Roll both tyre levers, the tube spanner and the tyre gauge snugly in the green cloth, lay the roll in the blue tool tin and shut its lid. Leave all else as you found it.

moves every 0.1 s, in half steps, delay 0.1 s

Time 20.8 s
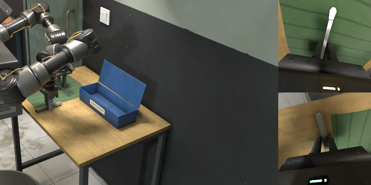C527 R406723620500600500431500573022e455621602 L411718676501600499423500436019e371626719

R500438521500516500500 L601480522466498474500
R499434542498536501500 L613492525460498469506e467548546
R497454573498566501500 L619496525459498466500
R495482597500590500500e468494534 L621496527459498466500
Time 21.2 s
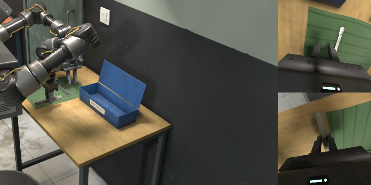C527 R406711626500600500444500583022e452612599 L430715680518596477424499436025e365634727

R493498612500604500500e462514552 L623496526459498466500
R494500616500606500500e461518554 L619496525459498466505
R494500616502608499500e458522557 L616494516459498466500
R496500613502608499500e456528558 L609496505460496469500
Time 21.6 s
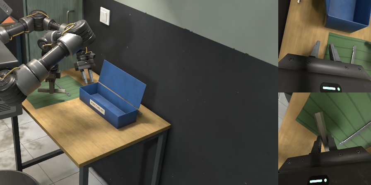C527 R405710647500600499511501599022e444615610 L454714685538579453424498435030e366648730

R495504609502606499500e453532556 L595500490470498475500
R497512601502600499500 L582504482478498481500
R497536571502568499500 L573504472484500486500
R498556538502532499500 L566506467487498489500
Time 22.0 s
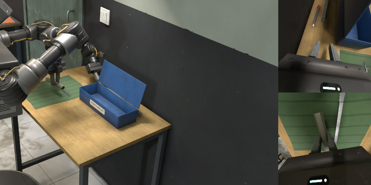C527 R404712668500600500572501569022e436623620 L472714684550562440424497435030e374659724

R499558513 L557506468489498491500
R501546502502502499510 L542506472492498492500
R498524501500500500506 L524502483
hold
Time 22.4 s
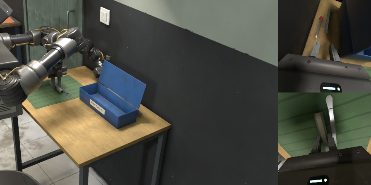C527 R404722671500600500578500563029e435630624 L482715678553555436424497435030e380664718

R500500500
L500500500
hold
hold
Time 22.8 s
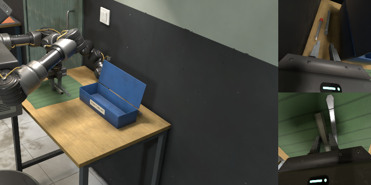C527 R403722671500600500577500564028e435630624 L482715678554555436425497434030e380664718

hold
R499480498 L511504487498500501493
R501458496 L525508470
R509438479 L536512457499500502500
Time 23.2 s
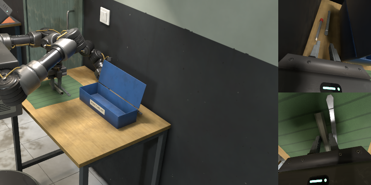C527 R404719671500600500577500564028e435628623 L484716675553554435424496435023e382665716

R518436453 L541512453499500502500
R531454423e552456440 L541510453
R539478400500500500503e566470430 L539506454
R542494389e574482422 L539502454
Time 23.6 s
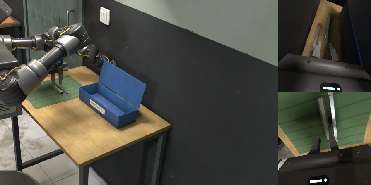C527 R409710658500600500577500564031e445619612 L492717667552554434424495435023e391666705

R543496386 L539502454
R543496391 L534506457
R538494398 L526508466
R530496419 L517512472
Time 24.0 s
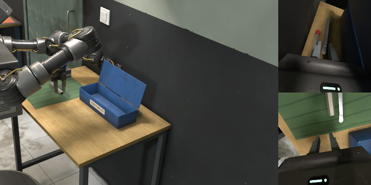C527 R417709636500600501577499564031e458618596 L499719658552554434424495435023e397667693

R520498445 L513512480
R509500473 L508512490
R504500491 L503510495
L498506501
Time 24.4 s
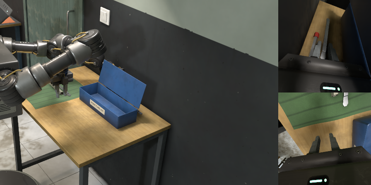C527 R420708629500600501577500564031e462618590 L501721655553554435424495435023e399669689

hold
hold
L500500500500500500477
hold
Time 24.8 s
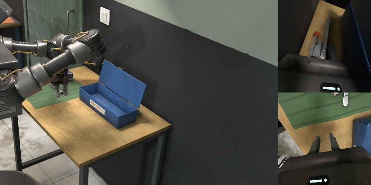C527 R420708629500600500577500564031e462618590 L501721655553554435424495435023e399669689

hold
hold
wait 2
L496492507
L490482517
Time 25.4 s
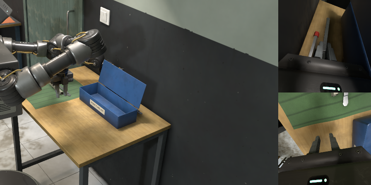C527 R420708629500600500577500564031e462618590 L501721655553554435424495435013e399669690

L478480533
L464484543
L453490554
L446492560
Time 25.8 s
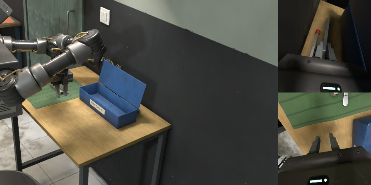C527 R420709629500600500577500564031e462618590 L496718662553555435425495434013e393666702

L443494563
L443492563
L440492562
L433492564
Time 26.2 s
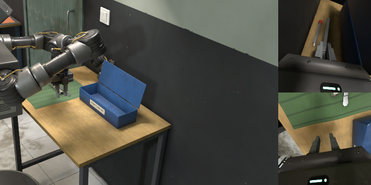C527 R420709629500600500577500564031e462618590 L485717674553555435425495434013e381665717

L422492569500502500500
L413490576501502498500
L407488577
L405486578499502498500
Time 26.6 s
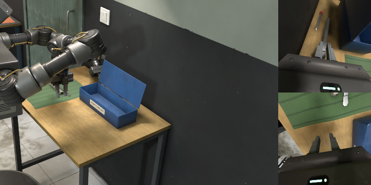C527 R420709629500600500577500564031e462618590 L469716688553555435424496435013e365663731

L405488578499504498500
L404490574
L396490560501502498500
L390490538
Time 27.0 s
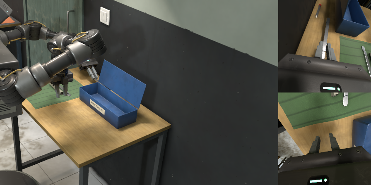C527 R420709629500600500577500564031e462618590 L450714703553554435423497436013e346661741

L386492507
L385494476500502500500
L390498447
L397498433
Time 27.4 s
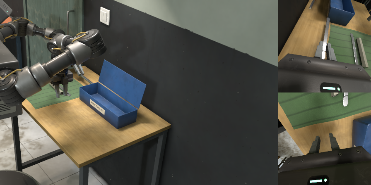C527 R420709629500600500577500564031e462618590 L428712703553555435423499436013e324660746

L402500430
L407502432
L420514443
L440524456
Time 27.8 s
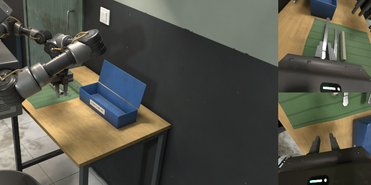C527 R420708629500600500577500564031e462618590 L409713690553555435423499436013e309663747

L466530474
L484530486498502501510
L495520495500500500506
hold
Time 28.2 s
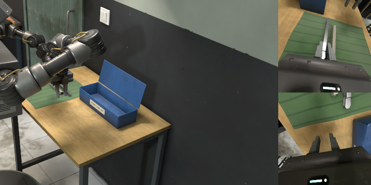C527 R420709629500600500577500564031e462618590 L402718685552555435423498437014e306665747

hold
hold
hold
L502482499
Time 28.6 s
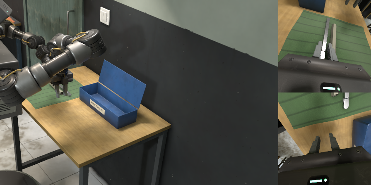C527 R420708629500600500577500564031e462618590 L402719685553555435423499436019e306666747

L508466500500500500509
L540462501e536478503
L574476505500500500519e571484503
L603488505e597494498
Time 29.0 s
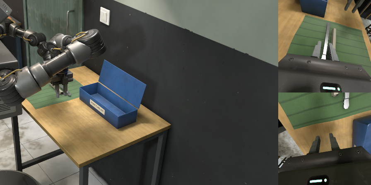C527 R420708629500600500577500564031e462618590 L409713685553555435423499436037e312662747

L612498507500498500511e604500494
L616500506
L612502507501498498511
L614504506501498498500
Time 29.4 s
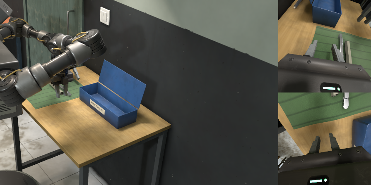C527 R420708629500600500577500564031e462618590 L431713687553554435423499436059e333663745

L616504507502496499510
L616502506
L615502504502498499509
L607502497501498498500
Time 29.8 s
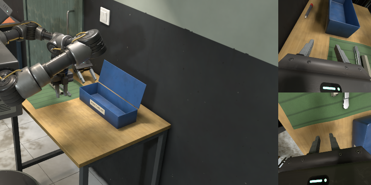C527 R420708629500600500577500564031e462618590 L454713688554555436424499435078e353663738

L599504489
L586506482
L573506480
L566508476
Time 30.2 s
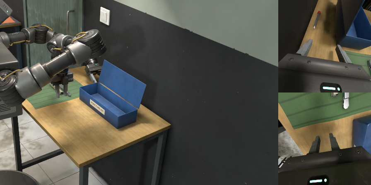C527 R420708629500600500577500564031e462618590 L472714685554554436424499435078e369663728

L561506473
L550506472
L539504477
L521504486
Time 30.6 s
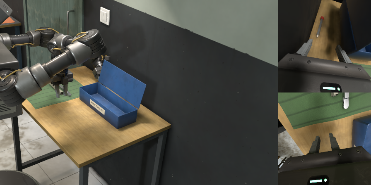C527 R420709629500600500577500564031e462618590 L482715680554555436424500435078e379664719

hold
L500500500
hold
hold
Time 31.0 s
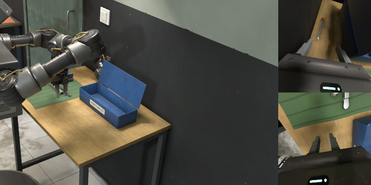C527 R420708629500600500577500564031e462618590 L483716679555554437424500435078e380664718

L513502486
L524506473
L532510458
L535512455
L537510454
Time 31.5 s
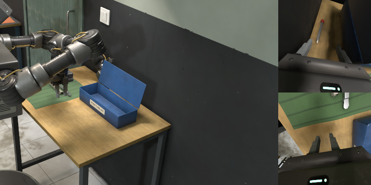C527 R420709629500600500577500564031e462618590 L488717674555555436424500435078e386666712

L538508456
L536506459
L533506462
L527508470
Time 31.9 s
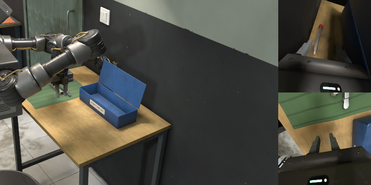C527 R420708629500600500577500564031e462618590 L495719665555554436424500435078e393667701

L519512478
L511512489
L505510495
hold
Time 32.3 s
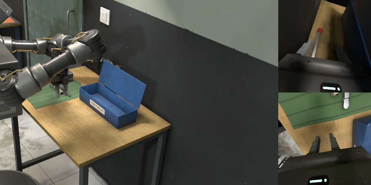C527 R420708629500600500577500564031e462618590 L499721661555555436424500435078e395669696

hold
hold
L500500500500498500460
L500500500500500500460
L500500500500500500460
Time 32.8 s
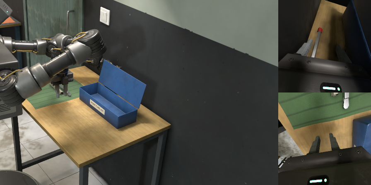C527 R420708629500600500577500564031e462618590 L499721661555555437425500434076e395669697

L500500500500500500460
L500500500500500500460
L498500501500500500460
hold
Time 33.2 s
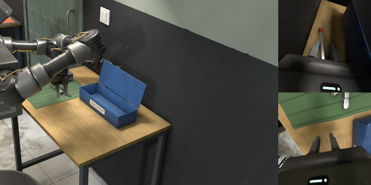C527 R420708629500600500577500564031e462618590 L499721661555554437424500434020e395669696

L500500500
hold
hold
L495490505
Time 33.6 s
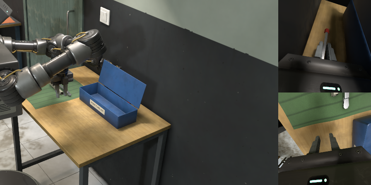C527 R420708629500600500577500564031e462618590 L499721661555554437425500434014e395669696

L487482514
L476480527
L465486539
L456490550
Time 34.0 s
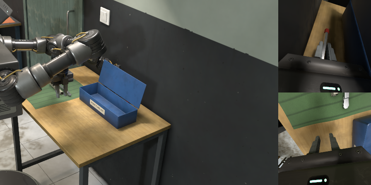C527 R420708629500600500577500564031e462618590 L496719665555555437425500434014e391667704

L449492557
L446494559
L443492557
L432490556
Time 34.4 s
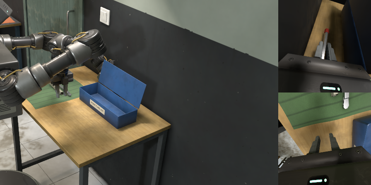C527 R420709629500600500577500564031e462618590 L486717676555555437425500434014e381665717

L420488557500502500500
L409486560500504500500
L402484558
L395482550498504501500
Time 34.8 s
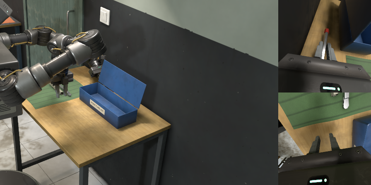C527 R420709629500600500577500564031e462618590 L470715687555555437424500435014e365663731

L391484534498504501500
L389486512
L390490491
L390490470
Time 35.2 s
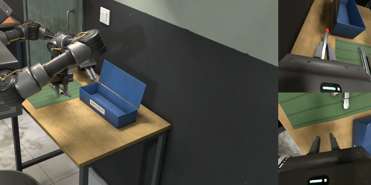C527 R420709629500600500577500564031e462618590 L448712692554554436423500436014e344662741

L393492459
L395492450
L395494450e422498517
L399494449e429494513
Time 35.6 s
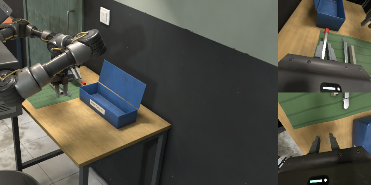C527 R420709629500600500577500564031e462618590 L427710684554554436423500436014e327662746

L404498454500502500500
L422512459
L446524469
L469532479
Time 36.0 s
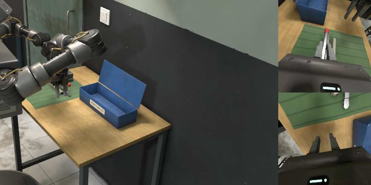C527 R420708629500600500577500564031e462617590 L410711676554554436423500436014e316663747

L487528491500500500510
L495518497500500500506
hold
hold
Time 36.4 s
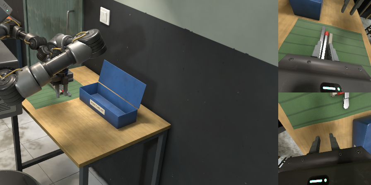C527 R420708629500600500577500564031e462617590 L407716674553554435423500436024e315666747

hold
hold
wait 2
R500498500 L500498500
R500490500 L500490500
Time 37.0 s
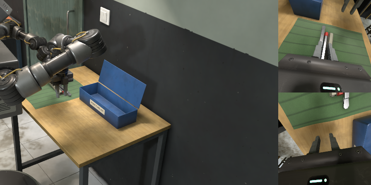C527 R420708629500600500577500564031e462617590 L407716674553554435423500436020e315666747

R500480500e496476499 L500480500e502476501
R499470498e498464499 L499468498e502464501
R499460498e498456501 L501458498e502456499
R499452498e499454498 L499452498e500454500
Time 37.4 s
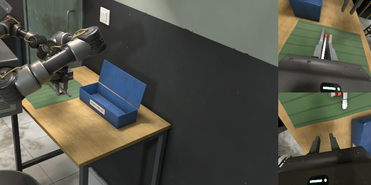C527 R420704629500600500577500564031e461611589 L407711674553554435423500436020e315660747

R500442500e499446496 L500442500e500448500
R500444500e499448498 L500444500e500448500
R500446500e500448500 L500446500e500450500
R500452500e501452502 L500454500e500452500
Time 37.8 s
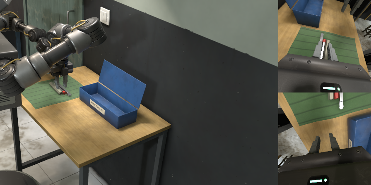C527 R420693629500600500577500564031e461601589 L407701674553554435423500436020e315650747

R500450500e498450501 L500450500e500450500
R500454500e500454500 L500454500e500452500
R500452500e500452500 L500452500e500452500
R499454498e500454500 L500454500e500454500
